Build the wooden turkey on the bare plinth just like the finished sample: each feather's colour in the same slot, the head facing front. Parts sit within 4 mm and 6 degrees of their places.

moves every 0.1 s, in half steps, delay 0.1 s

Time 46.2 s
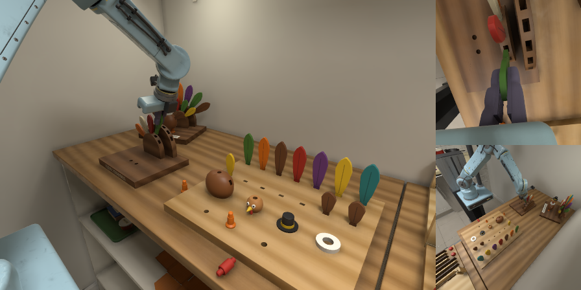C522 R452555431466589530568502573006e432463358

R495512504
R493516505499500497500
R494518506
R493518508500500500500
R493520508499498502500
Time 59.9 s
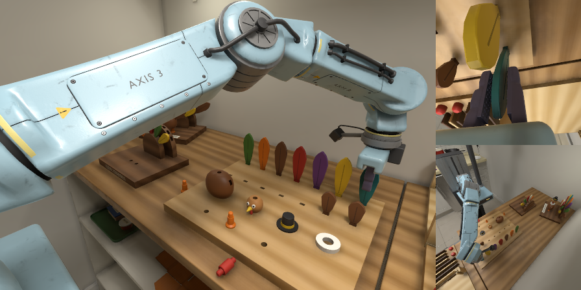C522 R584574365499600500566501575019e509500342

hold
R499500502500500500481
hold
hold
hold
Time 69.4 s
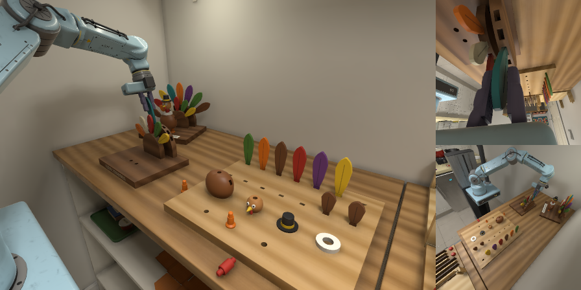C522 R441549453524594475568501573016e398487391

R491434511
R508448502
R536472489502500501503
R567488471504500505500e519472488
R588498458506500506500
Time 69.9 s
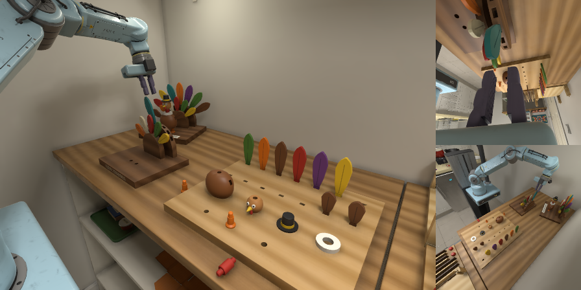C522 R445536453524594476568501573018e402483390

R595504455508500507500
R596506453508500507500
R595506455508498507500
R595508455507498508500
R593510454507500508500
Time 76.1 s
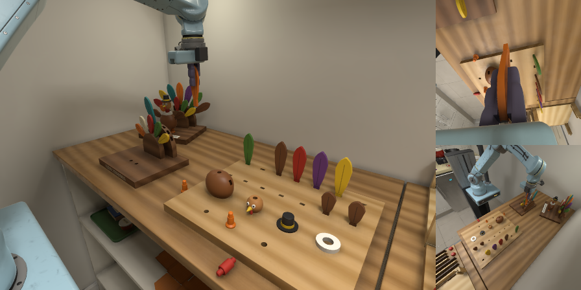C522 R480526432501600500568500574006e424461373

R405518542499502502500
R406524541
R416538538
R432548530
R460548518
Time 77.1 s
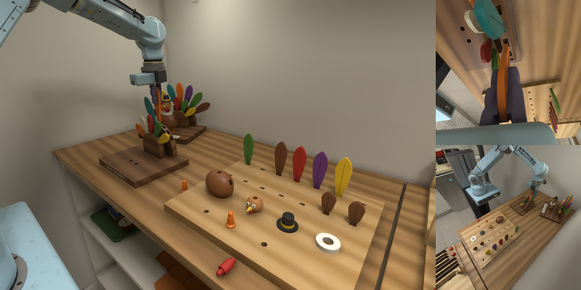C522 R449542445500600499569500573006e407466379

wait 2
R500508500
R499516502500498500500
R499520502
R500518500
R500522500499500502500
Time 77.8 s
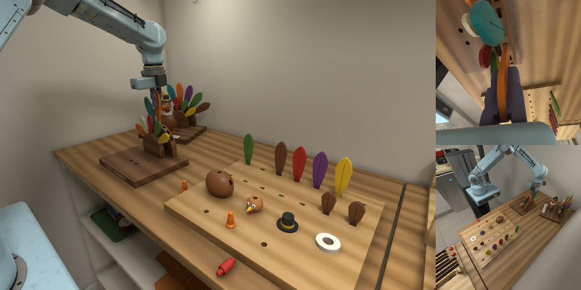C522 R449545445500600499568500573006e407467380

R502526501497500501500
R502520501497500501500
R500510500
hold
R500504500
hold
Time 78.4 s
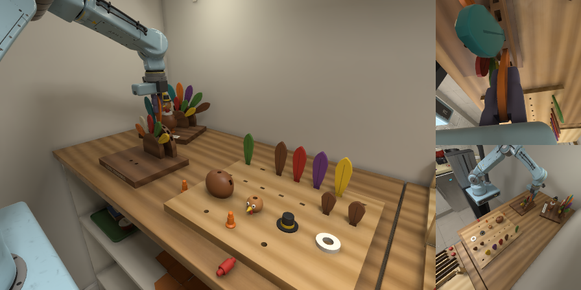C522 R449549445499600498568502573006e408470382

hold
R500504500500500500510
hold
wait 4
R502492501
R502480504
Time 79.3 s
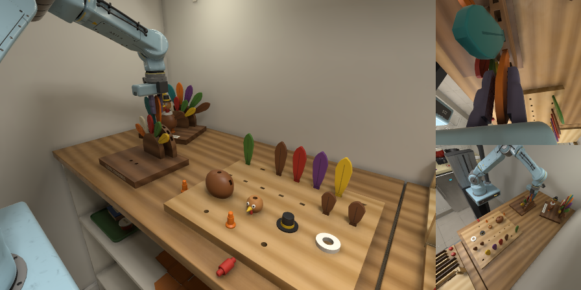C522 R449550445499600498568502573016e408470382

R502458504
R502434501
R509430496
R523448488
R545470477499500502503
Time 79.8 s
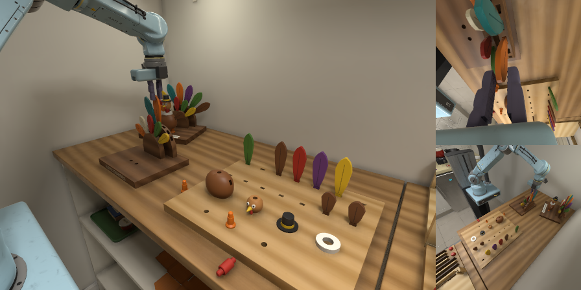C522 R450537446499600498568502574016e409466379

R572486463e530490492
R589498454500500500500e537490491
R593506450
R596508449
R593508450501500498500
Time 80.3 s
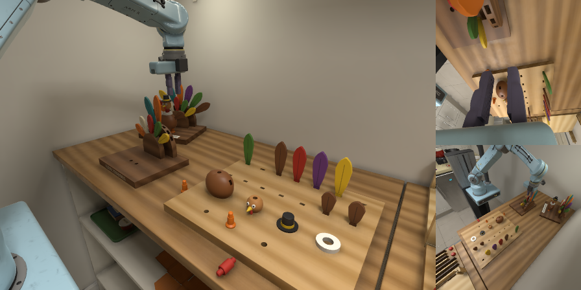C522 R470533435499600498568502574019e419462376

R589508452
R591508449
R594510448
R593510450500498500500
R592510451
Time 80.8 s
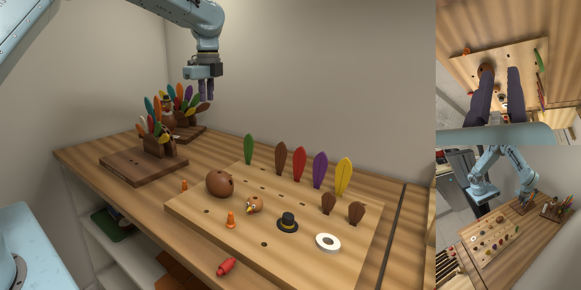C522 R496536421499600499568502574019e434463373

R595512451
R593512450501500498500
R590512450
R591514449
R593514450
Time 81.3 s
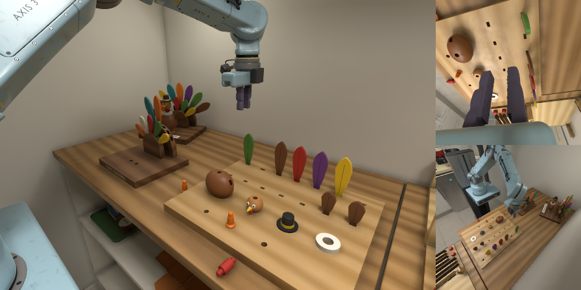C522 R521539408499600499567501574019e452467370

R590516450
R593518450
R591520453
R590524450501500498500
R585532452
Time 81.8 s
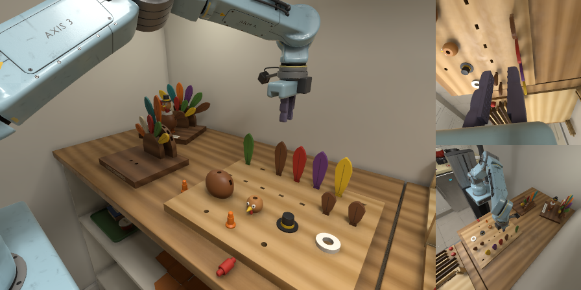C522 R547544394499600499567501574019e472478364

R579542458
R562548468
R533546482
R510534494
R503520499
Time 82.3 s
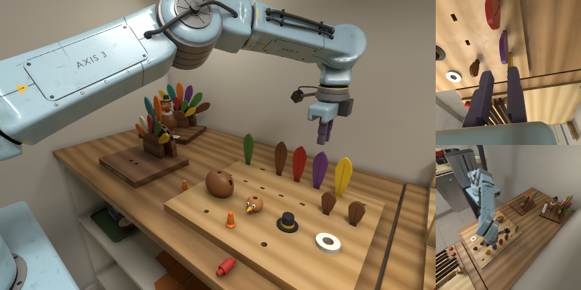C522 R565555384499600500567501574019e488493357

R500510500
hold
R499500502
R499500502500498500500
R500500500
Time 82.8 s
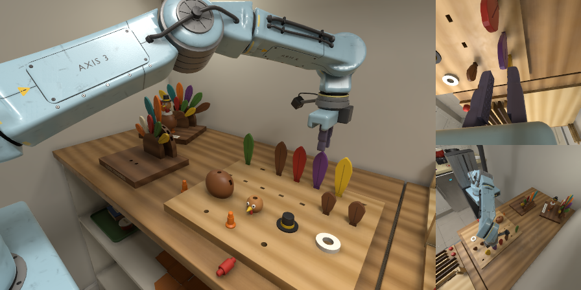C522 R565558384500600500567500574019e488494357

hold
R500508500
R500520500
R500538500
R499552497
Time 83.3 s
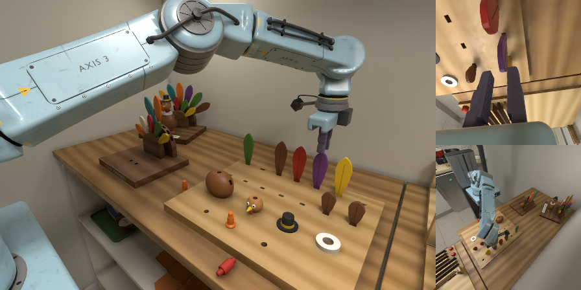C522 R565560384500600500566500575019e489495357

R498556496e499522513
R496550495
R497538498
R499522497
R498510499
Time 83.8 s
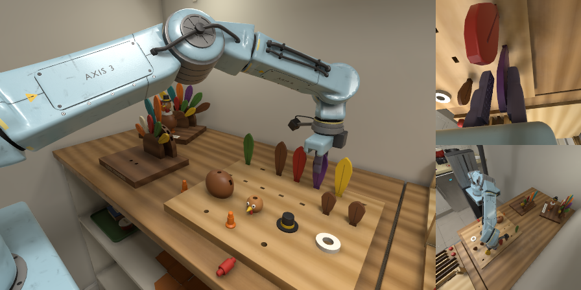C522 R564573383500600500566500575019e489499360

hold
R500500500
R500500500500500500481
hold
hold
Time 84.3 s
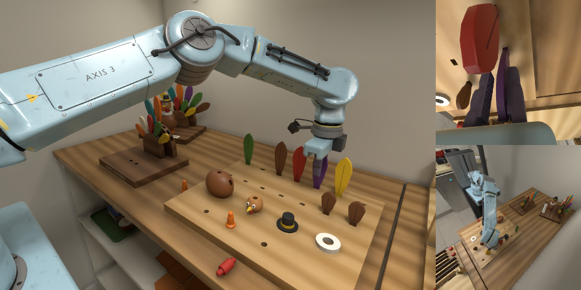C522 R564574383500600500566500575019e489500360

hold
hold
hold
hold
hold
R500484500
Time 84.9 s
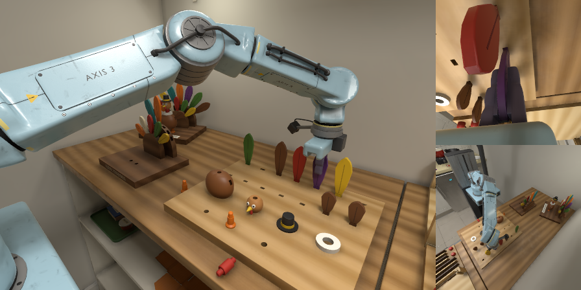C522 R564574383500600500567500575006e489500360

R500466500
R500438500
R497418501502500501500
R490402501502502504500
R483396506504502505500
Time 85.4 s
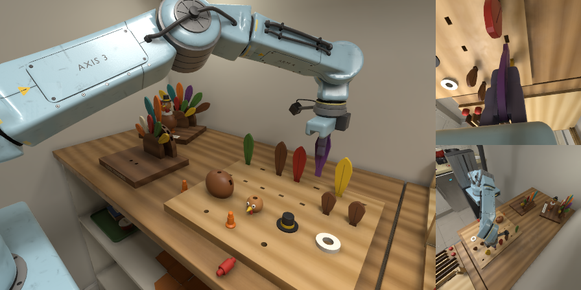C522 R563559383499600501567500575006e487494358

R469398514505500507500
R453404522505500507500
R434422531505500507500
R420438540506500506500
R411456544506500506500
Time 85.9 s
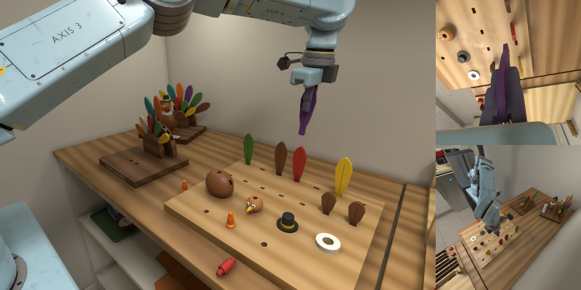C522 R551534389493600506567500574006e479479357

R405470545505500507500
R401482549505500507500
R402488550505502507500
R402494550505502507500e431466516
R402498547505500507500
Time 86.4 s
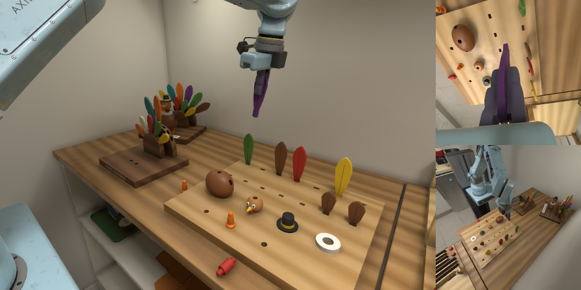C522 R524527402488599511568500573006e460464360

R401502549506500506500
R401504549506500506500
R400506551505500507500
R402510550505500507500
R400514551505500507500
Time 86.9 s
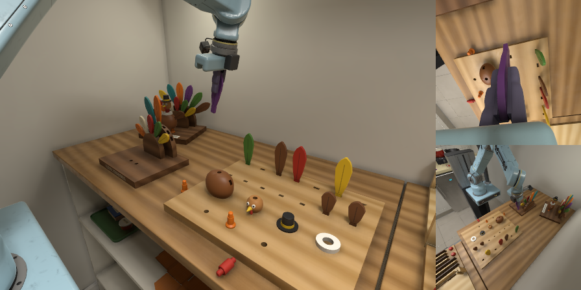C522 R496528416482597516568501573006e442456363

R400514551506500506500
R405518549506500506500
R408524549506500506500
R410534550506500506500e454508520
R420542544504500505500
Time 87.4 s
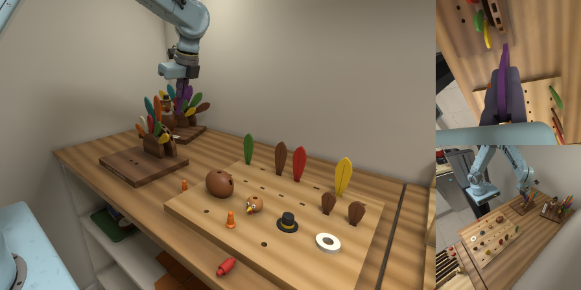C522 R470534430477595521568500573006e429454365

R444546533502500504500
R471540518
R488528509
R494514506
hold
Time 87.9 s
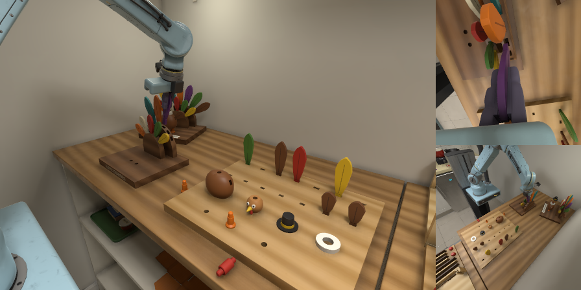C522 R459544436475594523568501573006e423458370

R500500500
hold
R500500500
R500502500
R497508501
R495514504
R494516506498500499500
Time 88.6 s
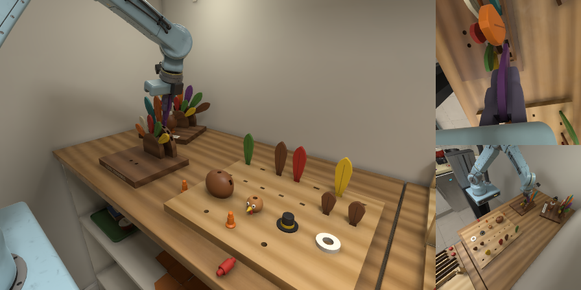C522 R458545437475594523568501573006e423458371

R495516504
R495520504499500502500
R496524507
R496520507497500501500
R498512503
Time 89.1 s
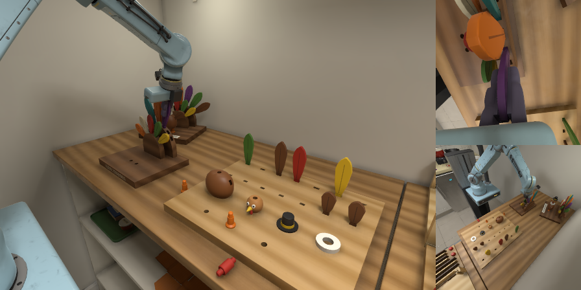C522 R457551438474594521568502573006e423461374

hold
hold
R500504500500500500510
hold
hold
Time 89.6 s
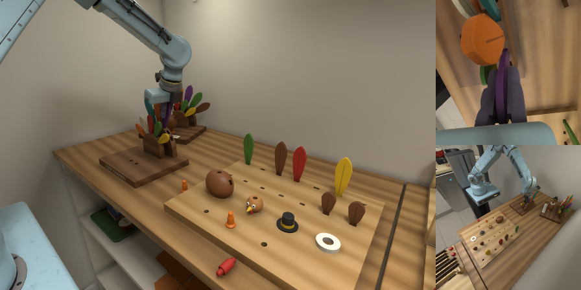C522 R457552439474594521568503573015e423462374

hold
R503492499
R508480498
R516458493
R520434486
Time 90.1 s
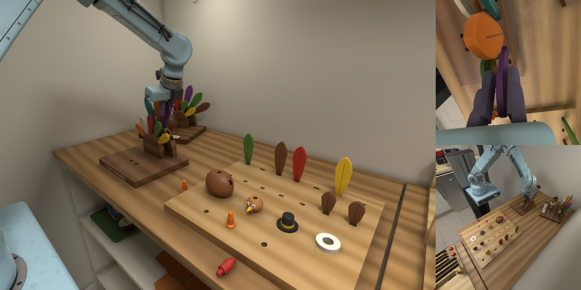C522 R458549438474594521568502573016e423461374

R531430481498500499500
R547450478497500498500
R568476477494498494503
R591496474492498491500
R605508473491500488500
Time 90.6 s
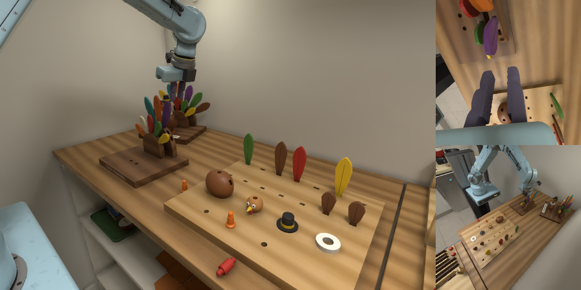C522 R471536433477596518568503574019e428457369

R609516475489500487500
R607518474489498487500
R608520472490498485500
R605524473490500485500
R604528474489500487500
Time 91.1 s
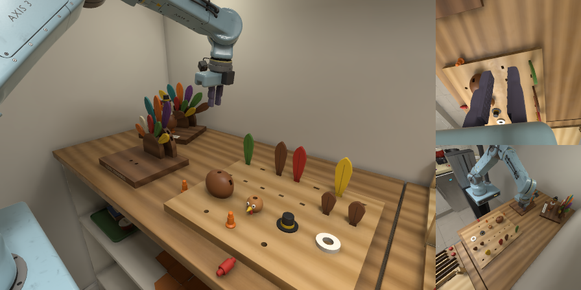C522 R501540425489599508567501574019e442466373

R599538476491500488500
R589552477492500486500
R562556485493498489500
R531554495e513536517
R511542497499500497500
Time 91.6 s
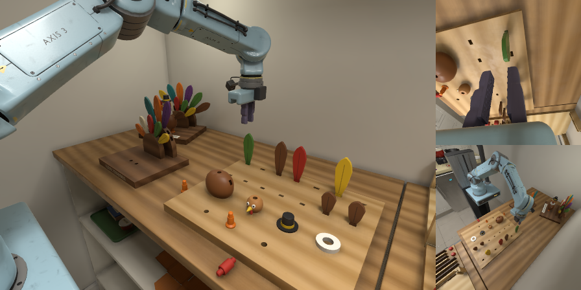C522 R523553419499600500567501575019e456479376

R500522500
R500510500
hold
hold
hold
R500514500
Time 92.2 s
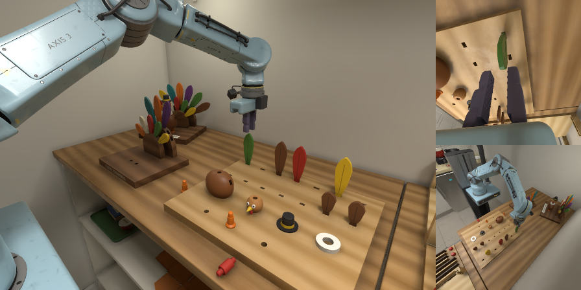C522 R524558419500600500567500575019e457483378

R501530498500502500500
R499548497
R498558496
R495556497
R496544495
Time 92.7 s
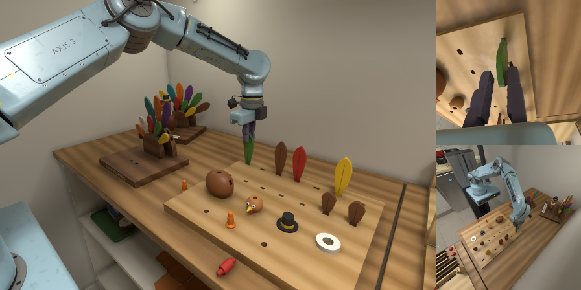C522 R524567418500600500567500574019e458486380

R498528496
R500516500
R500506500
hold
hold
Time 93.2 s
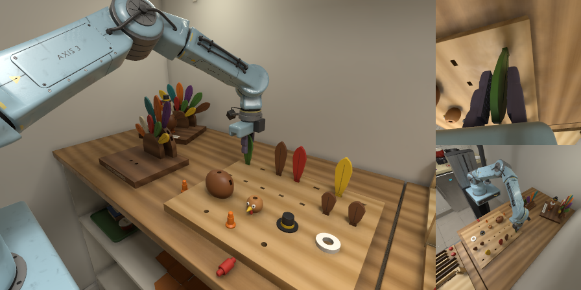C522 R523574418500600500567500574019e458489381

R500500500500500500481
hold
hold
hold
hold
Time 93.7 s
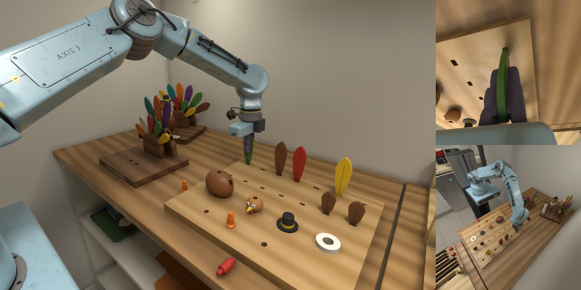C522 R523574418500600500567500574006e458489381

hold
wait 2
R500486500
R500468500
R496444500502500504500
R486430501505500507500
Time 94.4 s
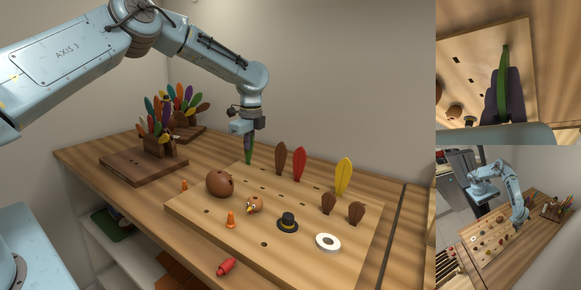C522 R523571418500600500567500574006e458487381

R461422503513500514500
R435430505519500523500
R415442507522500526500
R403452509524502527500
R395462511524502527500
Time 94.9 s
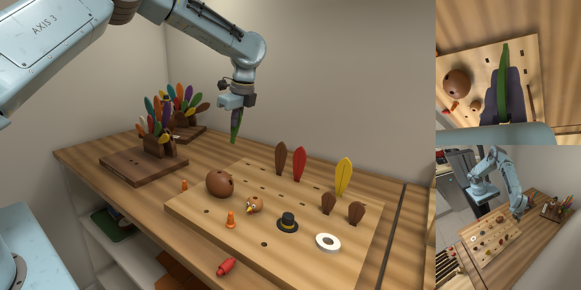C522 R510552419485598513568501574006e453471372

R395470511524500527500
R395478514524500527500
R395484518524500527500
R398500525522500526500e478482490
R411518530519500523500
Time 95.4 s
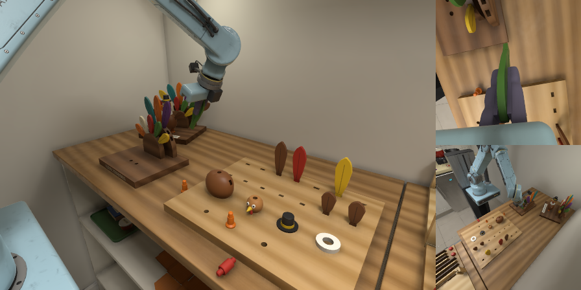C522 R482544423462586534568501573006e445457363

R439530527513500514500
R466530520507500508500
R484520512
R493512508
hold
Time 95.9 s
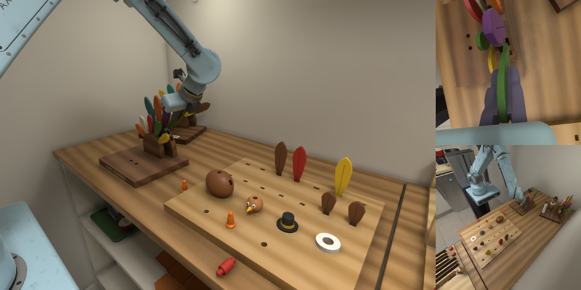C522 R467550429452577543568502573006e443459365

hold
hold
hold
R496506502501500498500
R493512508501498498500
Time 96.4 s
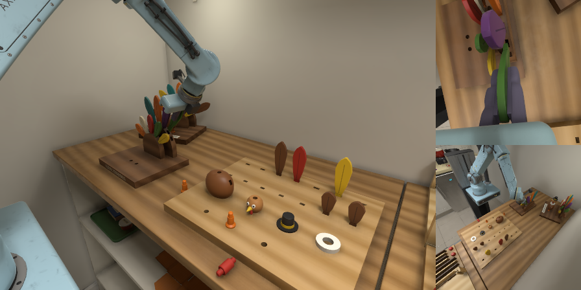C522 R467551429452577543569502573006e443459365

R491514508
R491514508
R490516510
R490520513497498501500
R492516509
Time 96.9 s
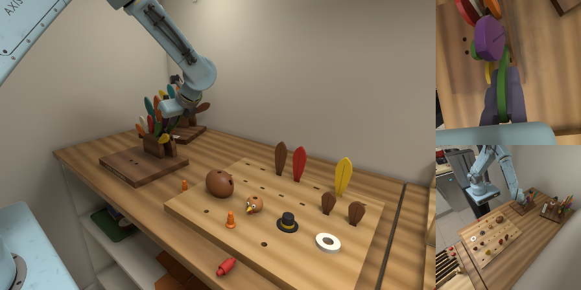C522 R464555432452577543568501574006e443461368

R494508506
hold
R499502502
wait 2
R499502502500500500510
hold
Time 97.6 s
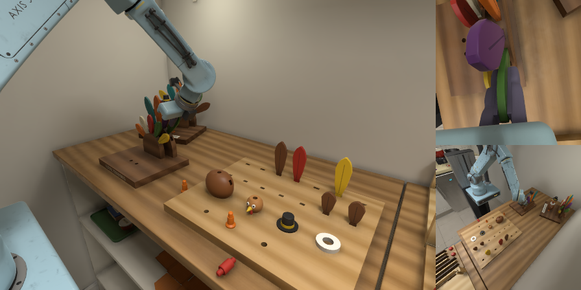C522 R463556433452577541567502574006e443462369

hold
hold
R504494498
R513484494
R525466484
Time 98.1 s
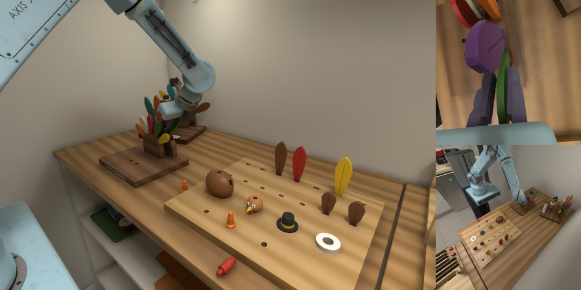C522 R463556433452577541567502574016e443462369

R536446470
R549436459498500496500
R562438455493500492500
R579452458488500489503
R592474460484498484500
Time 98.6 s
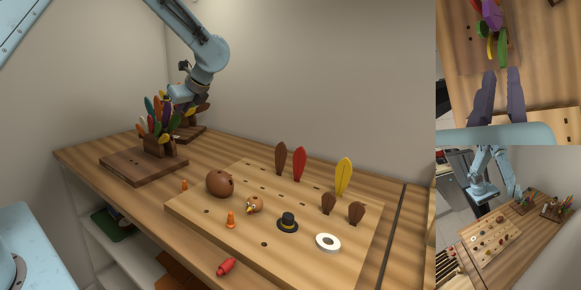C522 R475542424454580540567502574016e445456361

R602490462482498478500
R603498464482500478500
R604504467482500478500
R605510470482500478500
R603514469482500478500
